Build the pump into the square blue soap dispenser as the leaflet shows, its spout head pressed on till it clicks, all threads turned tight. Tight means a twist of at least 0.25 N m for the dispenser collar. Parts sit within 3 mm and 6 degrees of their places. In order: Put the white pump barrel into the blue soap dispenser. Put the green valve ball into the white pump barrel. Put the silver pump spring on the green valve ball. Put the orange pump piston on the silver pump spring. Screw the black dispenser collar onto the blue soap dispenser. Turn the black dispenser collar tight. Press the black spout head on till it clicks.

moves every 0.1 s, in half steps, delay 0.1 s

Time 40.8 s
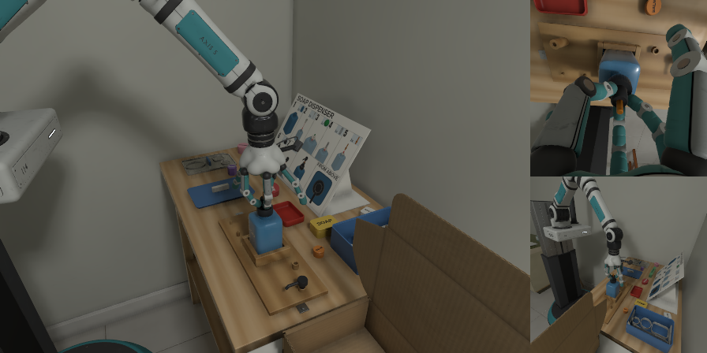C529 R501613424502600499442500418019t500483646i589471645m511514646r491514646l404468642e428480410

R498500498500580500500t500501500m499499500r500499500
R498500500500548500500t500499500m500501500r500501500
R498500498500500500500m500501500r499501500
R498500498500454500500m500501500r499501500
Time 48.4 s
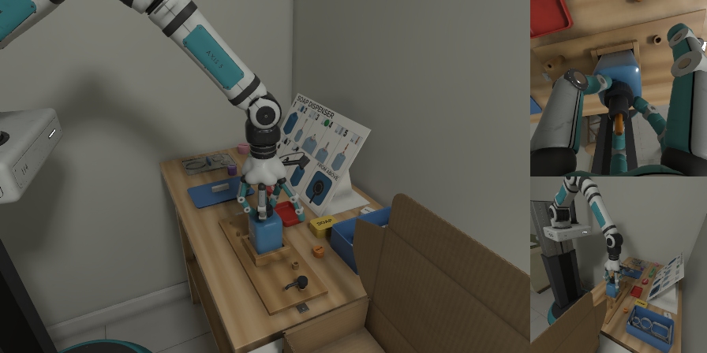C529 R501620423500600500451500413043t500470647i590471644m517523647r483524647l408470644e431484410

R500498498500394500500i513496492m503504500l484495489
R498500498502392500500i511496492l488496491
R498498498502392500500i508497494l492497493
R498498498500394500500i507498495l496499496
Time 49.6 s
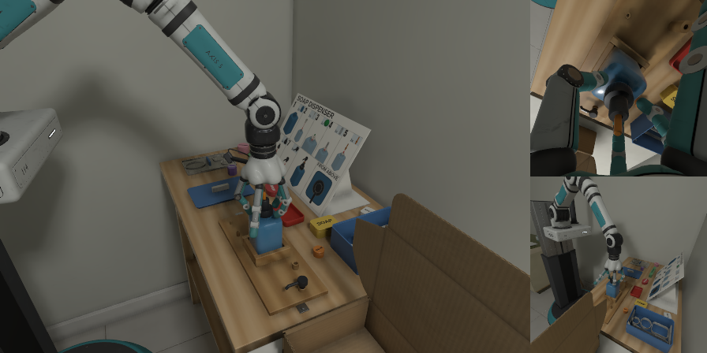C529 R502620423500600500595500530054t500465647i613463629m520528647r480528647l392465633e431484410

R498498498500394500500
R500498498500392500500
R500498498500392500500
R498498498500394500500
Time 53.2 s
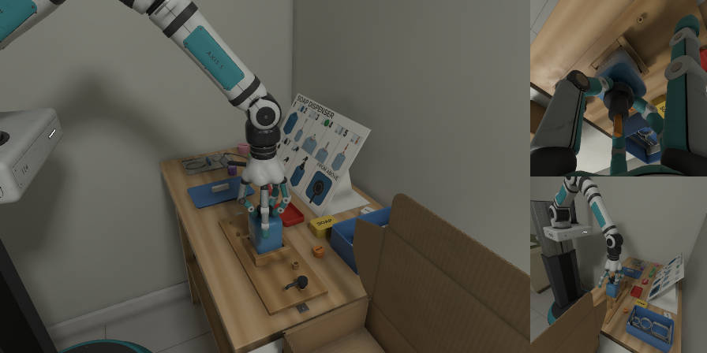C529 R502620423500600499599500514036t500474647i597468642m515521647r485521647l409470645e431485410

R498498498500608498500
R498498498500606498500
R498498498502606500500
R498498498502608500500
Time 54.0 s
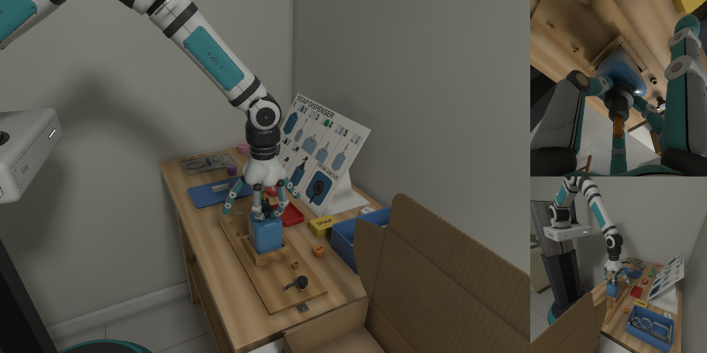C529 R502621423500600500511500401036t500474647i597468642m516521647r485521647l410470645e431485410

R498498498500608500500
R498498498500608500500
R498498498500606500500r503492497l501501500
R498498498500596498500t500505498i501500499m497497498r501496498l501500500
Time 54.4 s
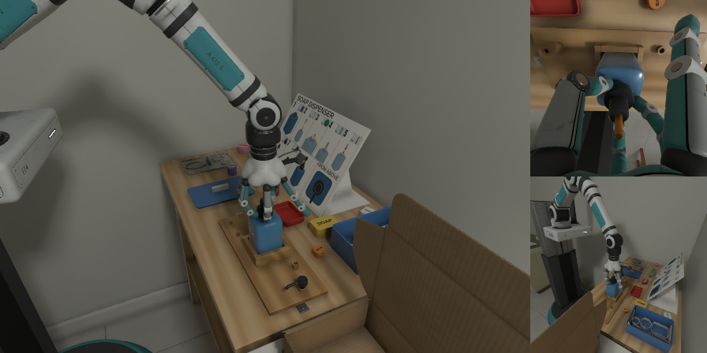C529 R502621423500600500437500423036t500474647i597468642m516521647r485521647l410470645e431485410

R498498498500578498500t500501500i501500500m500500501r501500500l499500500
R498498498500538500500t500499500m501501500r500501500
R498498498500486500500
R498498498500442500500t500499499m500501499
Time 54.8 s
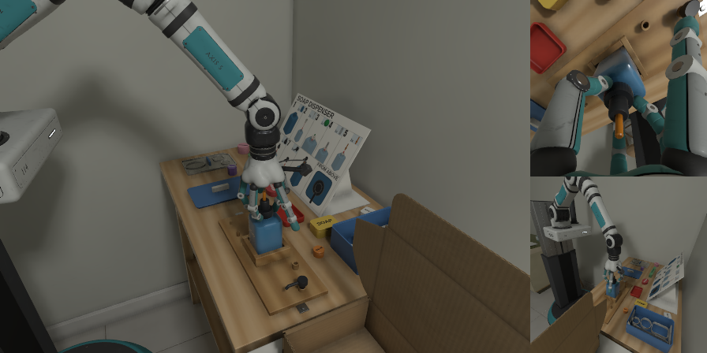C529 R502621423500600500411500455039t500472647i597469642m517522647r485522647l409470645e431485410

R498498498500412500500m501501500r499501500l499499499
R500498498500398500500t500495500i501499499m503504500r497504500l498499499
R500498498500394500500t500493500i508497494m504506500r495506500l489496493
R498498498500392500500i511496492l487496492
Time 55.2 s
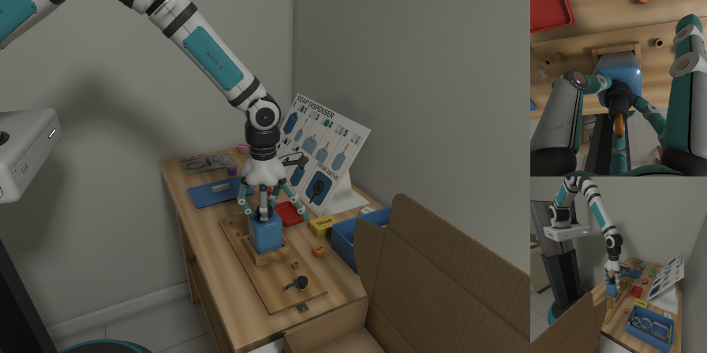C529 R502621423500600500456500410045t500469647i598468641m518524647r483524647l408470644e431485410

R498498498500392500500i510497492l487496491
R498498498500394500500i508498493l489497491
R498498498500394500500l491497493
R498498498500392500500
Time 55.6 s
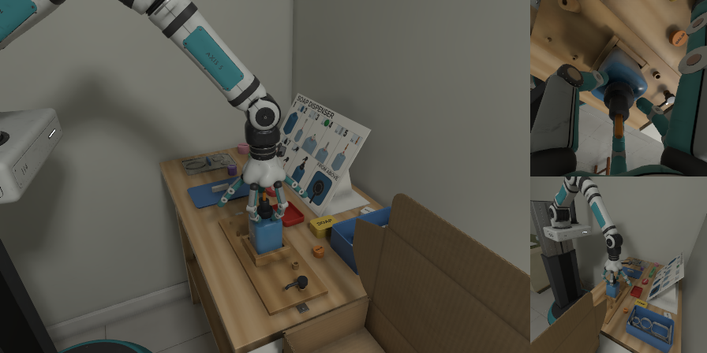C529 R501621423500600500533500406054t500465647i610464632m521528647r480528647l392465633e431485410

R500498498500392500500i502499498
R500498498500392500500l499500499
R498498498500394500500
R498498498500394500500t500502500m499499500r501498500l499500499
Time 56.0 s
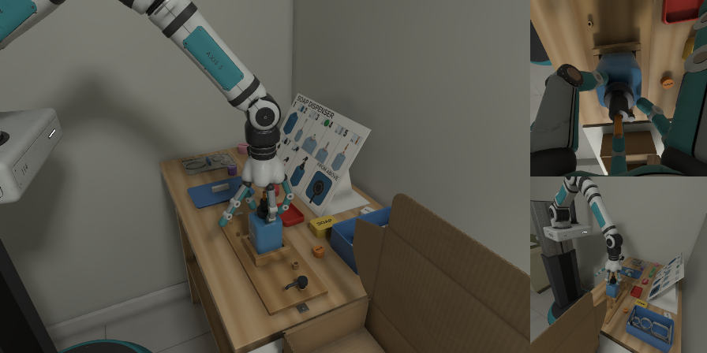C529 R502621423500600500591500459054t500465647i612464629m521528647r479528647l388463630e431485410

R498498498500392500500t500501500r501499500
R498500498500392502500
R498500498500394500500r501499500
R500498500500394500500t500504499i499500501m498497499r502497499l501500501
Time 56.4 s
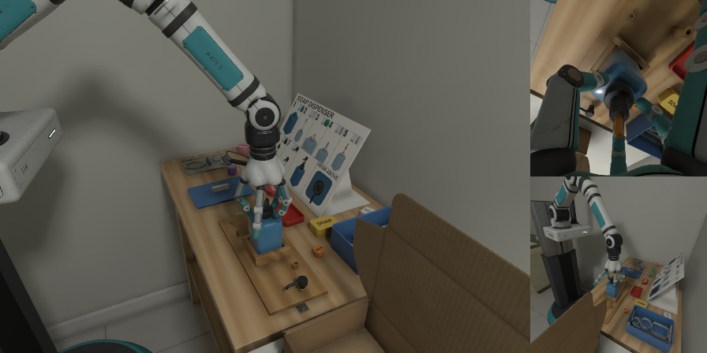C529 R501621423500600500596500527052t500466647i612463629m520527647r480527647l387463629e431485410

R500496500500392500500t500502500i501500500m499498500r501498500l499500500
R498498498500392500500t500502499i500500501m499498499r501498499l500500501
R498498498500406500500t500500501i500501500m499499500r501499500
R498498498500426500500t500504500i499500500m497497500r503497500
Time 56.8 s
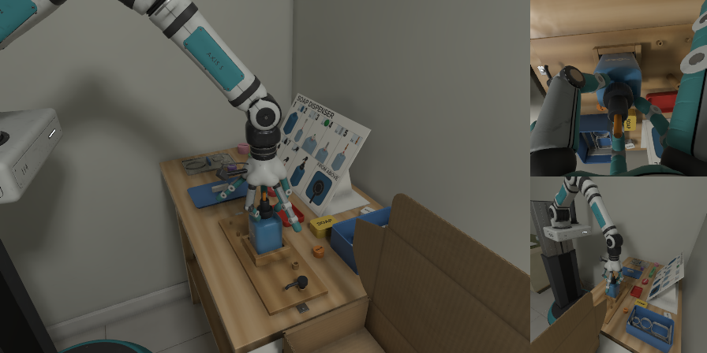C529 R502621423500600500540500592047t500468646i612463630m519525646r482525646l388464630e431485410

R498498498500452500500i501500499l499500499
Rt500505500m498497500r503496500
Rt500504500m498496500r502496500
Rt500504500m498496500r499500500
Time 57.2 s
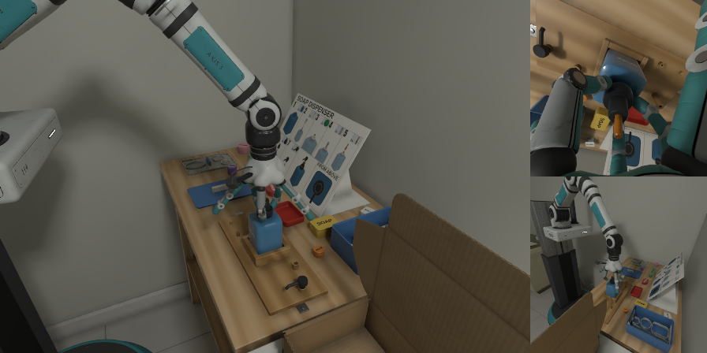C529 R502621423500600500513500599039t500473647i613464629m516522646r484522647l387464629e431485410

Rt500501500m500499500r501499500
R498498498500514500500t500507496i497501502m496495497r505493496l502500502
R500498498500536500500t500514493i494502505m493491494r509488494l506502505
R500500498500562500500t500516492i494502505m491489493r509486493
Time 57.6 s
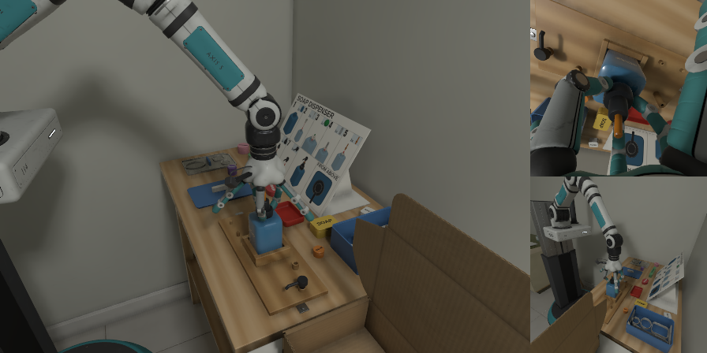C529 R502621423500600500525500597036t500474646i610465631m516521646r485522646l389464631e431485410

R498498498500582498500i494502505l506502505
R498498498500592498500t500517491i494502505m490489493l506502505
R498498498500596500500t500519490i494502504m489487492r509485491l506502505
R498498498500596500500t500521489i494502504m488485491r511483490l506502504
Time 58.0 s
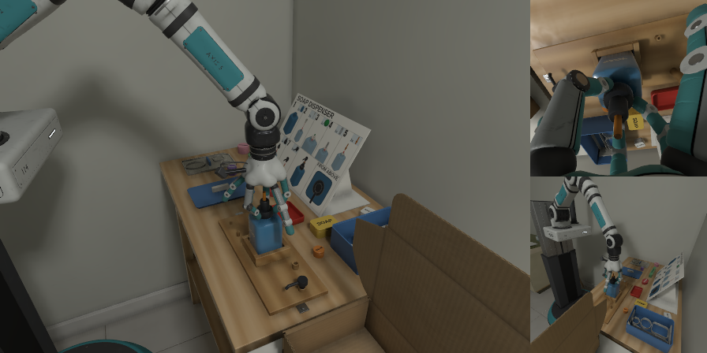C529 R502621423500600500578500562035t500475646i603467637m515521646r485521646l397467637e431485410

R498498498500596500500t500521488i493502504m488484490r512482489l506502504
R498498498502596500500i494502504r511482489l507502504
R498498498502596500500i494502503l507502504
R498498498500594500500i495501503l506502503
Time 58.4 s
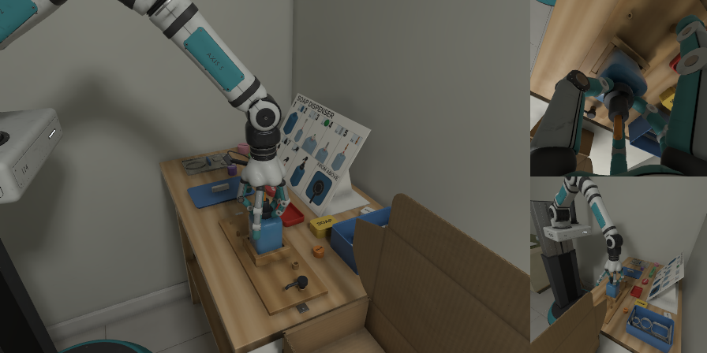C529 R502621423500600500600500496035t500475646i596469641m515521646r486521646l405469642e431485410

R498498498500594500500i495501503l505502503
R498498498500592500500l504501502
R498498498500590500500i496501502
R498498498500582500500
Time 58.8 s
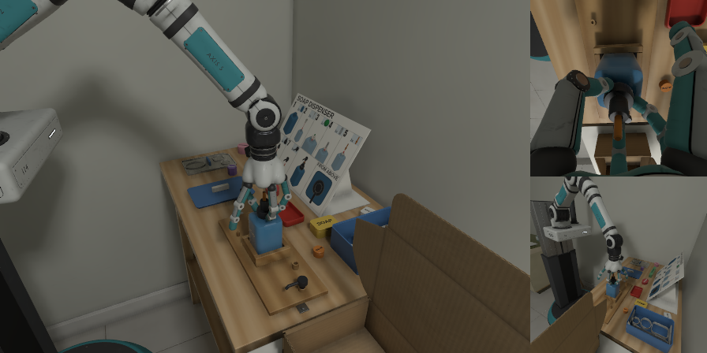C529 R502621423500600500575500434035t500475646i591470644m516520646r486521646l410471645e432485410

R498496498500572500500t500518490i498501501m488487491r509484491l502501501
R498496498500562500500t500516492m488490493r506486493
R500498498500554498500t500518490m485489491r505483492
R500498498500544498500t500520489m483488490r504480491
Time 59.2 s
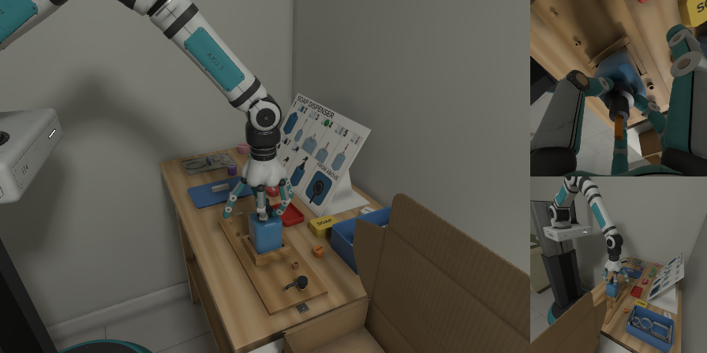C529 R502621423500600500537500407035t500475646i589471645m519518646r490523646l411471646e432485410

R498496498500536500500t500521488m482489490r504478490
R498496496500524500500m481490490
R498496496500512500500m480491491r502477490
Rr501476490
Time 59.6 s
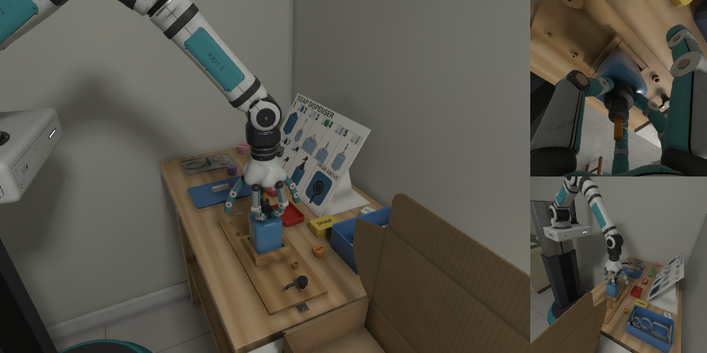C529 R502621423500600500521500402034t500476646i589471645m519517645r491524646l411471646e432485410

Rt501521488m479492490
Rt501520489m481492491r502477490
R496496496500500500500t500510495m490496496r503490496
R496496496500498500500t500499500m500499500r501500500
R498496496500494500500m500501500r499500500
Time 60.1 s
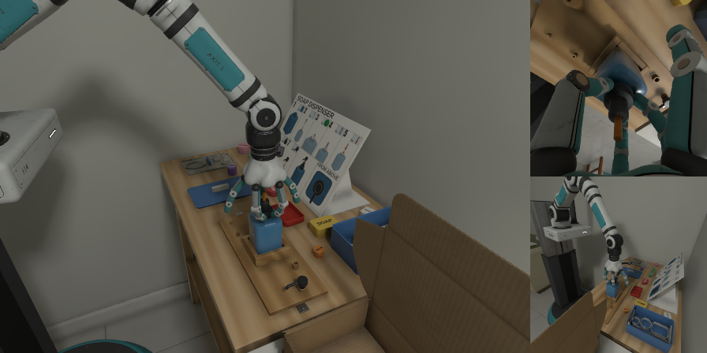C529 R502621423500600500522500402035t500475646i589471645m520517646r491524646l411471646e432485410

R498498498500492500500m499501500r498500500
R498498498500492500500t500500499m499501500r498500500
R498498498500492500500m500502500r498501500
R498498498500494500500t500495500i503499499m501505500r495504500l497499499
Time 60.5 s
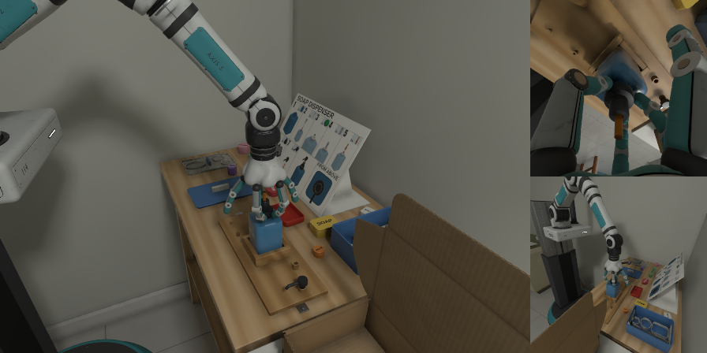C529 R502621423500600500527500404039t500473646i589471645m521518646r490525646l411471646e431485410

Rt500491500i512496493m502510499r492505500l487496493
Ri516495491m501509500r492504500l484495490
Rt500496501i515495490m500506501r494502501l484495489
Ri512496491m499503501r496500501l489496491
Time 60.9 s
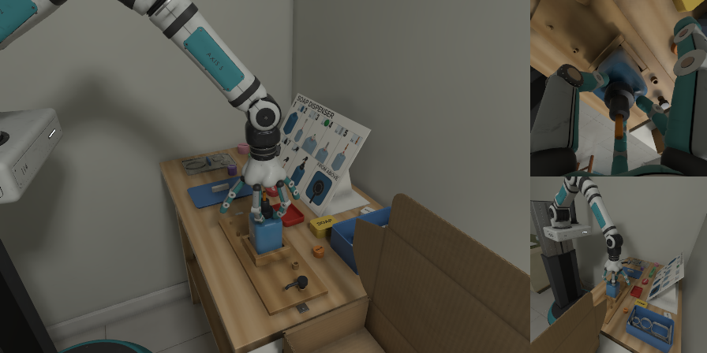C529 R501621423500600500529500404054t500464646i603467638m522527646r482529646l399467639e431485410

R500488498i505498496l492497493
R500474498i506498494r499499500l494498495
R498448498t500504500m497497500r502496500
R496424498t500507500i503499497m496495500r505493500
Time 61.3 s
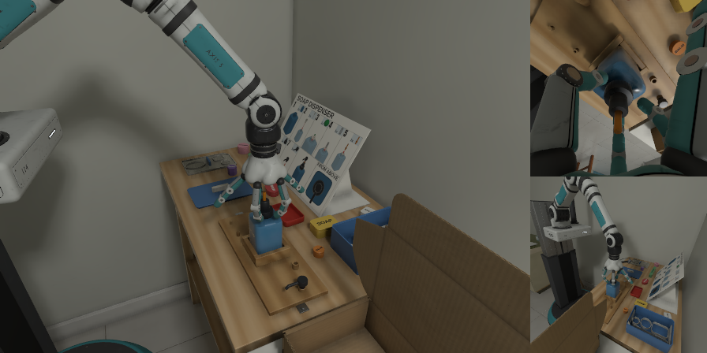C529 R502617423500600500529500404056t500464647i610464631m521529647r479529647l388464630e429482410

R501414492500498500500m494492500r503495500
R509424481500494500500t500506500m497496500r504495500
R523454460500492500500t500505500m497496500r503496500
R536490439500490500500t500507497i499501501m497496498r504494497l501500501
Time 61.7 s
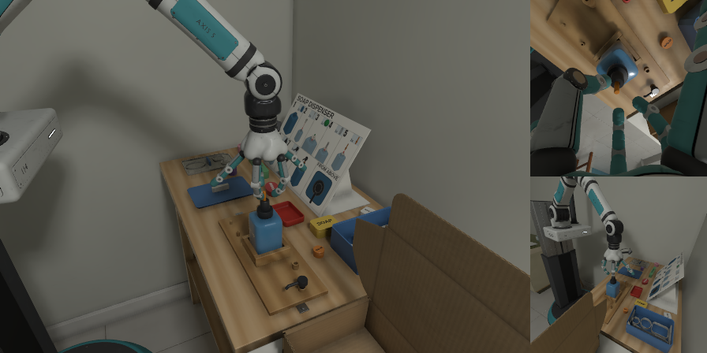C529 R503601421500600500532500405040t500472647i613463629m516522647r483523647l387463629e424475407

R543524425500490500500t500502500i501500500m499499500r501498500l501500500
R545544423500490500500
R541558427500490500500m500500501l499500499
R537566433500488500500l498499498
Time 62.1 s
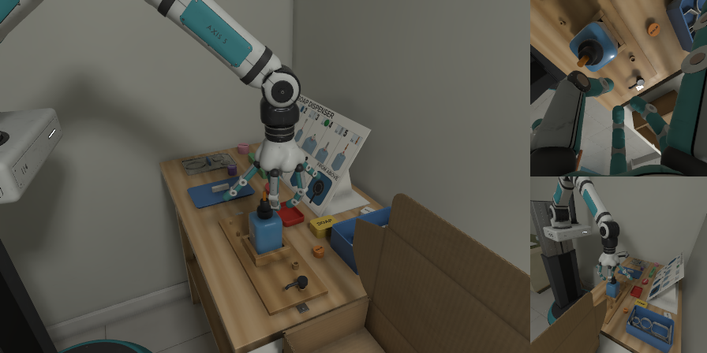C529 R512606408500600500538500407034t500476646i614463628m515520646r485520647l390464632e430482402

R534574439500488498500l498499498
R530580446500488498500l496499496
R525582454500490498500
R520584465500490498500
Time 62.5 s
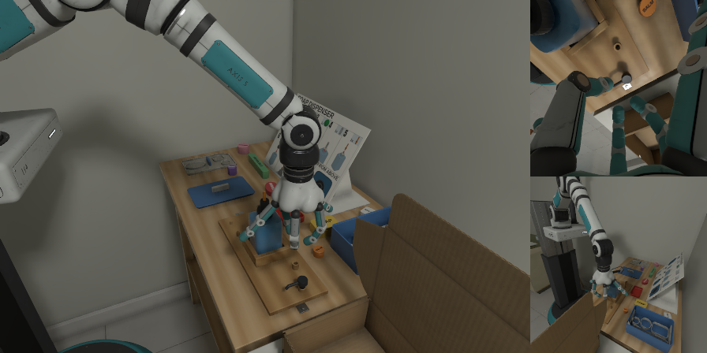C529 R520624393500600500547500412034t500475647i612464630m515520647r485520647l390464632e441500394

R512572477500490498500
R503552490
R500526496
R498508500500498500500
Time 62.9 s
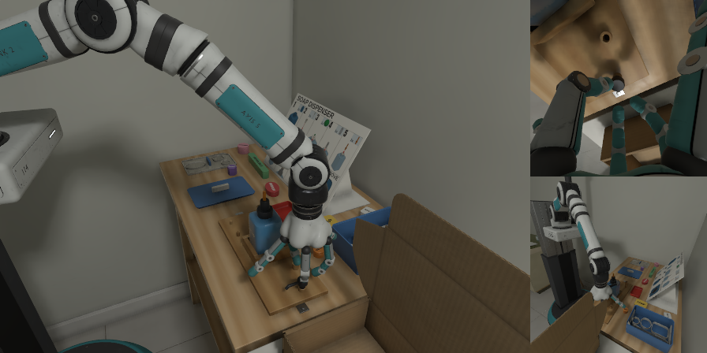C529 R523638389500600500551500414034t500475647i612464630m515520647r485520647l389464631e445509393

R498500500
hold
hold
R498504500
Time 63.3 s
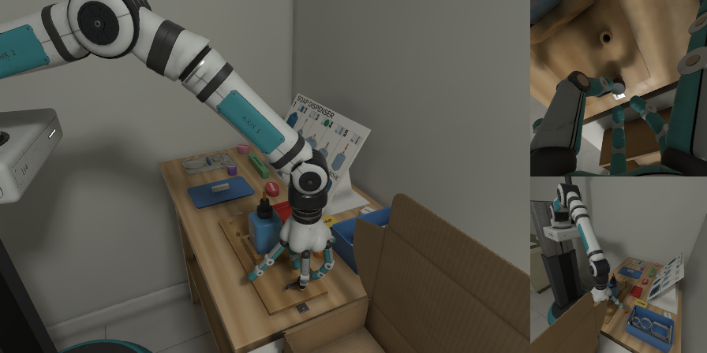C529 R523639389500600500552500415034t500475647i612464630m515520647r485520647l389464631e445510393

R498514500
R496522500
R496524500
R496522500
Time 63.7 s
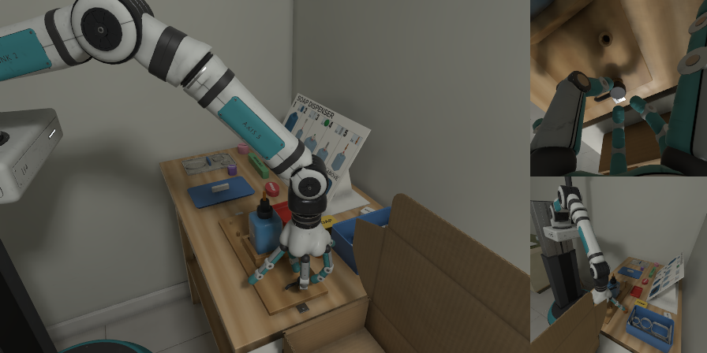C529 R523643389500600500552500415034t500475647i612464630m515520647r485520647l389464631e446513393

R498514500t500501500r501499500l498499498
R498508500t500504500m497497500r503496500
Rt500506500m497496500r504495500
R498500500t500506500m497496500r504495500
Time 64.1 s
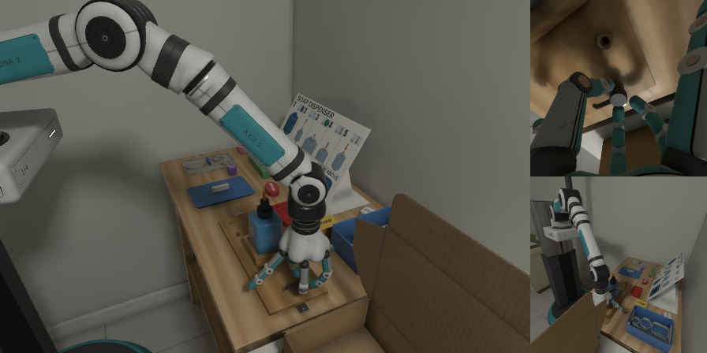C529 R523646390500600500552500415027t500479647i612464630m513518647r487517647l389464631e446515393

Rt500506500m497495500r504495500
Rm497495500r504495499
Rt500502499m499498499r502497498
Rt500514492i499500501m493490493r508489492l501500500
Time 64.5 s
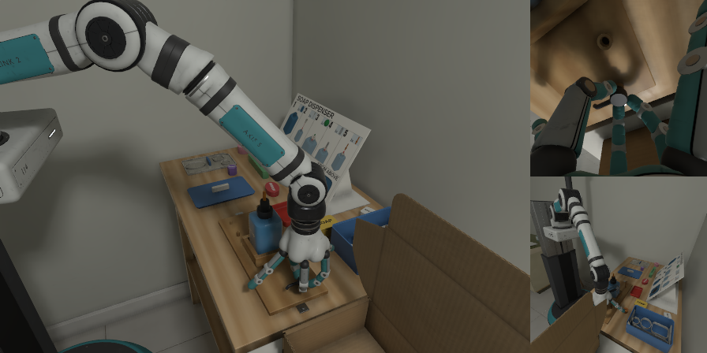C529 R523646390500600500552500415022t500481648i612464630m511515648r489515648l389464631e446515393

R498490500t500525483i496501503m487483486r514481485l503501503
R498472500t500530478i493502506m484479482r516477482l505502505
R494444506i494502505r516478482l506502505
R487416515i494502505l506502504
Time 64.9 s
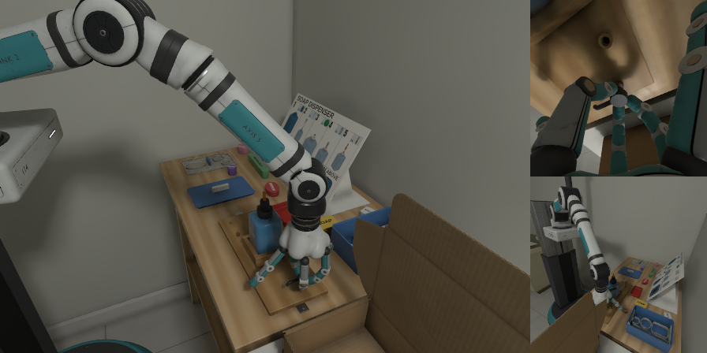C529 R522640390500600500552500415018t500484646i606466635m510515646r490514647l395466636e445510393

R480404530t500528480i494502505l504501503
R471404544i494502504l503501502
R464412555500502500500i497501502l504502503
R460416561l503501502
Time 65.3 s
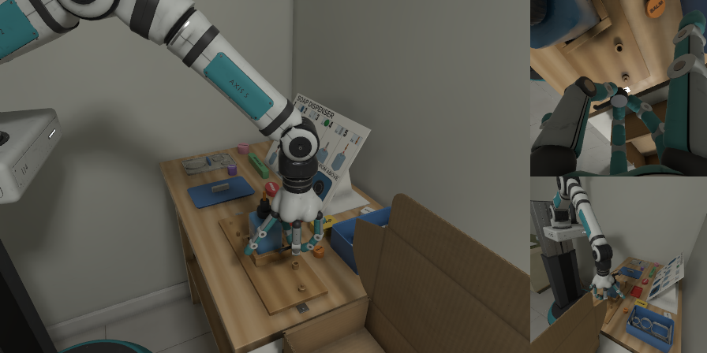C529 R517620399501600500552500414018t500484646i597468642m510515646r490514647l400468640e437492397

R459422565
R457426569
R455432569m485478483l502500501
R455438569
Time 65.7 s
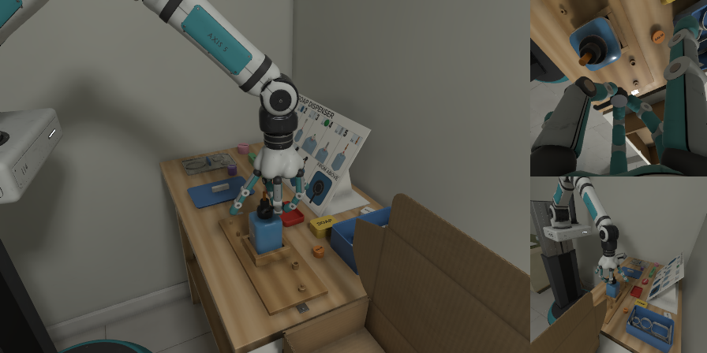C529 R507604413501600500552500414018t500484646i597469642m510515646r490514647l402468641e427479404

R462454559
R473476542r515477482l502501501
R483494521
hold
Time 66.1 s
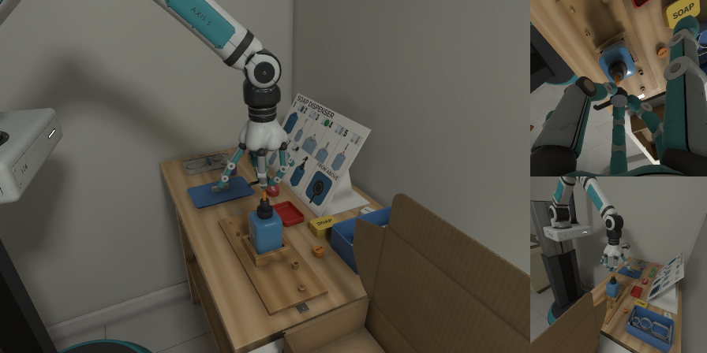C529 R501599423500600500552500414018t500484646i597469642m510515646r490514647l405469643e422473408

R498498498l502501501
hold
hold
R500504498500506500500l502501501
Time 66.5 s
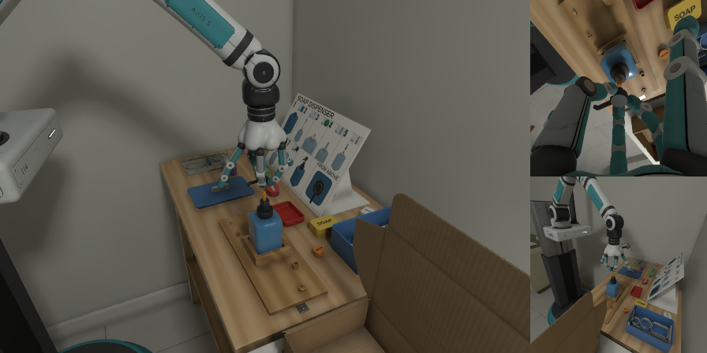C529 R501599423500600500552500414018t500484646i597469642m510515646r490514647l407470644e422473408

R500512500500512500500
R500516500502510500500
R498516498
R498516496t500527480i503499498m484479482l502500501
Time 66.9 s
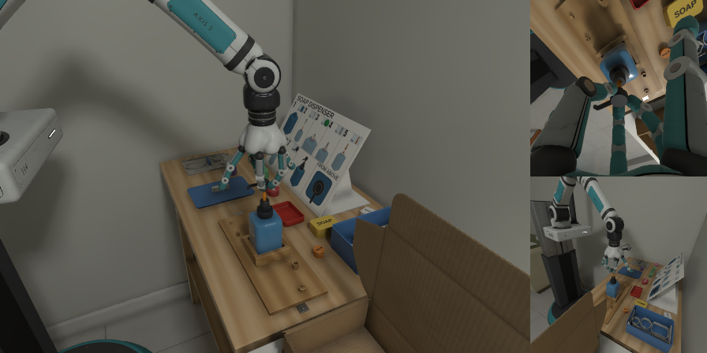C529 R501602424500600501546501411018t500484646i597469642m510515646r490514647l408470644e423475408

R498516498
R500514498
R498518498
R496522498
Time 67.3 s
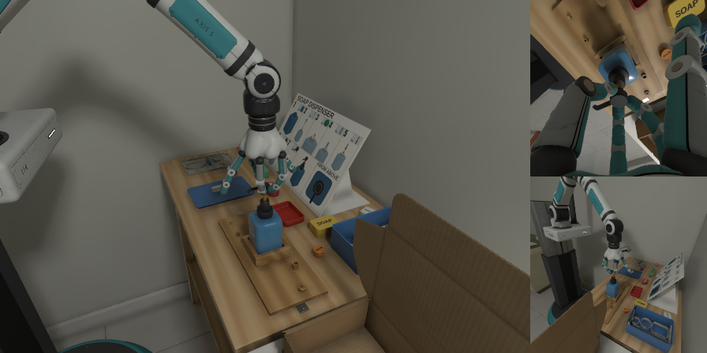C529 R502604423501600501546501411018t500484646i598468641m510515646r490514646l410470645e424476408

R496524498
R496524498
R498514498m485479484r516478482
R496510498
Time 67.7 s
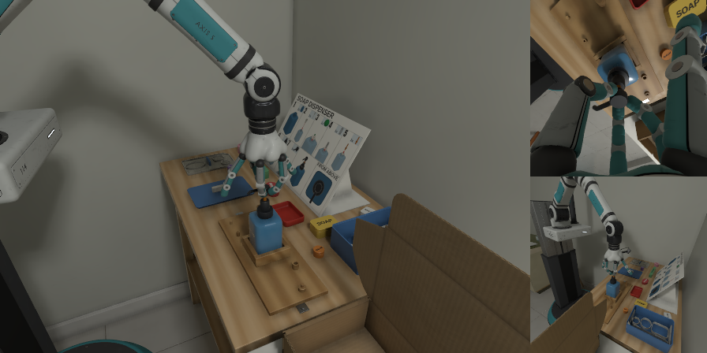C529 R502605423501600501546500411018t500484645i598468641m510515645r490513646l410470645e425477408

R496502498
R496500498
R496500498
hold
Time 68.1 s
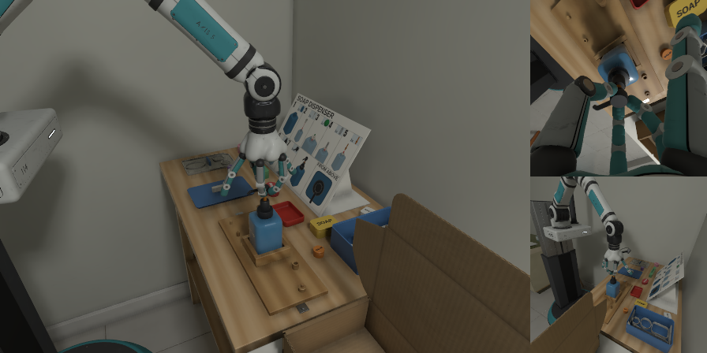C529 R502605423500600501546501411018t500484645i598468641m510515646r490514646l410470645e425477408

hold
R498500498t500527482m485480485r515479484
R498498498t500514492i501500500m493490493r508489493
Rt500499500m500499500r500499500
R498498498m500501500r500501500
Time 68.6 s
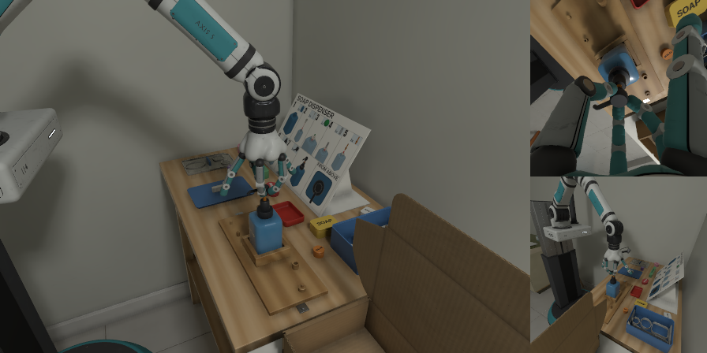C529 R501605423500600501546501411020t500482646i598468641m511515646r490514647l410470645e425476408

R498496498
R498496498t500500499i499500501m500501499r500501499
R498496498t500499499m501501499r499501499
R498496498t500495499i501499499m503504499r497504499l497499499
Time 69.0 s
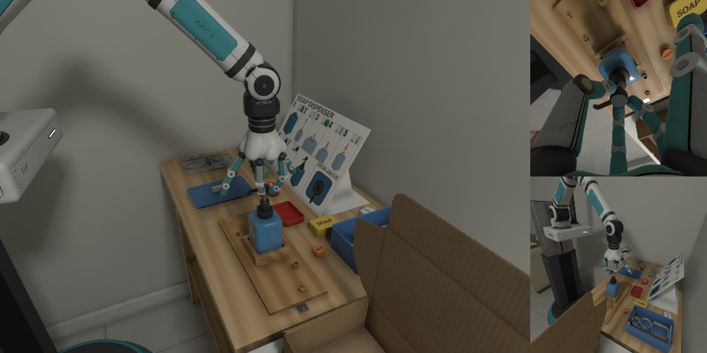C529 R501604423500600501546501411024t500480646i598468641m512517646r489516646l410470645e424476408

Rt500490500i508497494m506507500r494509499l488496493
Rt500492501i509497493m505506501r495507500l484495489
Ri507498494l487496491
Ri509497492l491497493
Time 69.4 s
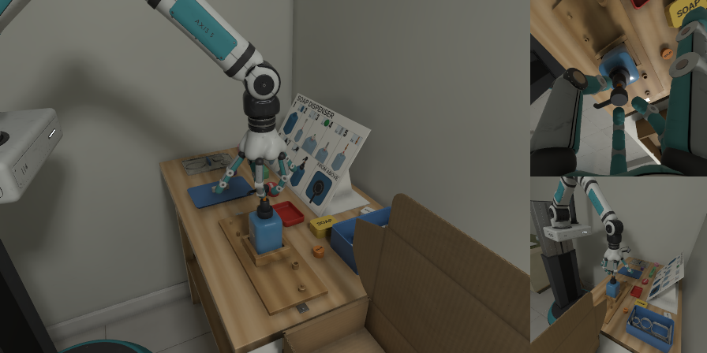C529 R501604423500600501546501411041t500472646i604466637m517523646r484523646l395466636e424476408

R500494498l493498494
R498478498i509497493l495499496
R496462498500500496500
R488456497504500476500
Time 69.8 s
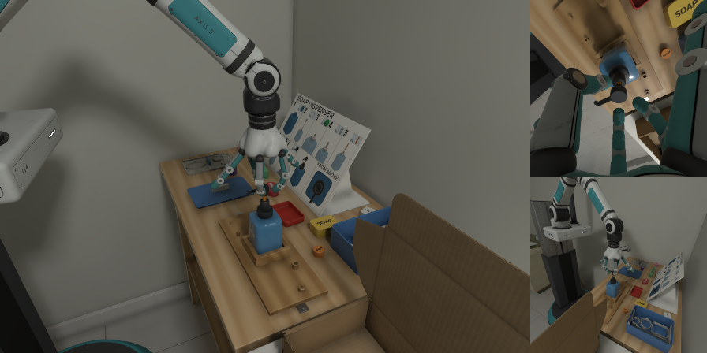C529 R501600423501600501546500411042t500471646i610464631m517523646r483523646l389464631e422474408

R480454495507500455500l498499498
R469454492510500443500
R467456492510500441500
R467460492510500441500
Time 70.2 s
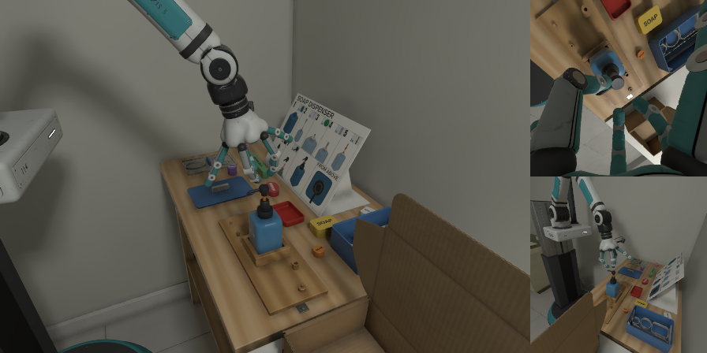C529 R497591423538592507544489411042t500471646i612463629m517523646r483523646l387463629e404460405

R468460494510500441500
R465460492510500441500
R467462492510500445500
R473470492509500457500
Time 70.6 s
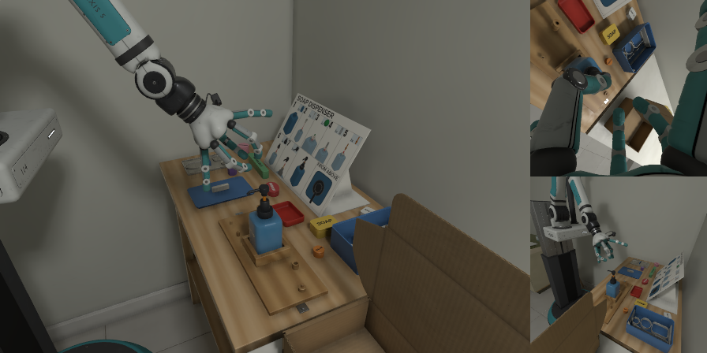C529 R492583422569571513538480410042t500471646i612463629m517523646r483523646l387463629e393454403

R484480495506500471500
R494490496503500486500
R498496498
hold
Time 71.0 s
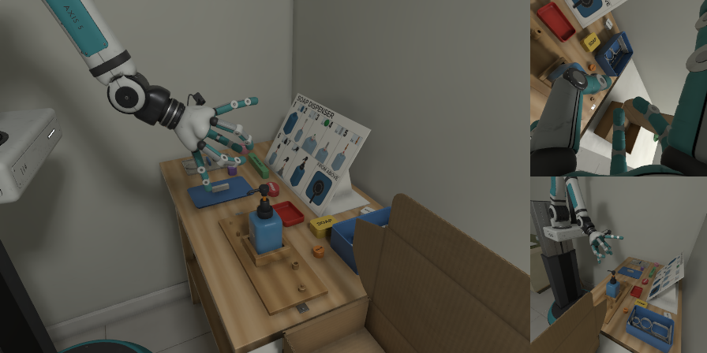C529 R489579421580557516534477409042t500471646i612463629m517523646r483523646l387463629e391454402

hold
hold
hold
hold
